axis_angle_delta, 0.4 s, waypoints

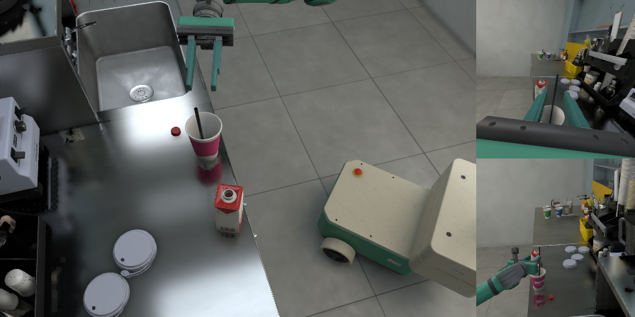R 455 441 217, -44 86 -26, 89 45 0, 42. Camera 89 927 788, 28 -50 -82, -87 -49 0

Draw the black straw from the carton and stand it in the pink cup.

done
